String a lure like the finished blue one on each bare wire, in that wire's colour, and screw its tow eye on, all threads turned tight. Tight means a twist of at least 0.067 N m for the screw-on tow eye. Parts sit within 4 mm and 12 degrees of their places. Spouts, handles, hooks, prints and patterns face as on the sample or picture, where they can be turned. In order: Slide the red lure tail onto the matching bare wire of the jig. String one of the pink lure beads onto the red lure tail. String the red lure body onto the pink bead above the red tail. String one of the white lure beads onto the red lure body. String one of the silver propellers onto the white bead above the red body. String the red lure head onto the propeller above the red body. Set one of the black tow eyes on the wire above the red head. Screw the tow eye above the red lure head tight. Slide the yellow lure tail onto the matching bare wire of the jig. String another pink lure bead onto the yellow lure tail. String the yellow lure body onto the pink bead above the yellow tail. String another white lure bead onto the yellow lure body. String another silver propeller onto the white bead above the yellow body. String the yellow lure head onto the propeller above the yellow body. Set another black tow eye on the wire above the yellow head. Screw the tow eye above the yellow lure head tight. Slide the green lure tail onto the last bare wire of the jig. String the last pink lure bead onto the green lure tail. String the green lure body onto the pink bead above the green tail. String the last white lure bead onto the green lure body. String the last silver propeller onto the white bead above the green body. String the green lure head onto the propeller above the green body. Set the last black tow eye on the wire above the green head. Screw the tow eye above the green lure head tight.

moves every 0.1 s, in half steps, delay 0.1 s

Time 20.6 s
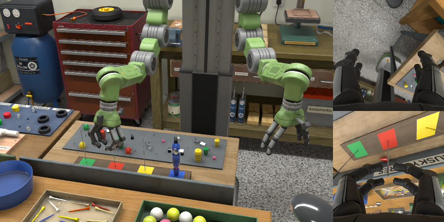C530 R445685504488597479588500452025t518479631i518520631m482520631r482480630e478638590 L603678494501600500405501470126t518574647i518426647m482426647r482574647e595630569

R471500487518474491500
R471500494518474491500
R473498498517476494500
R479498501514482496500t500500499
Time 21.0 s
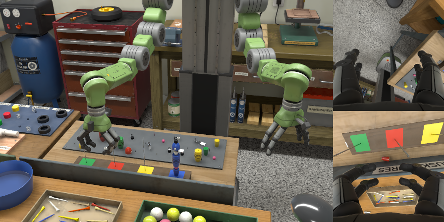C530 R440686501497600491595500469047t518468632i518531631m482531631r482469630e471628580 L603678494501600500405501470126t518574647i518426647m482426647r482574647e595630570

R483498503508488498500
R489498505
R490498503
hold
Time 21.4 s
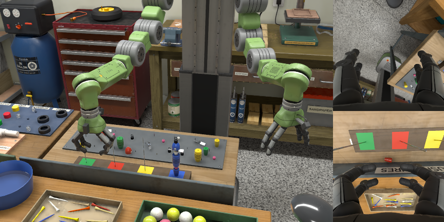C530 R437686501499600496597500477047t518468631i518531631m482531631r482469630e467621575 L603678494501600500405501470126t518574647i518426647m482426647r482574647e595630570

hold
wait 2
R502498503
R503496505
hold
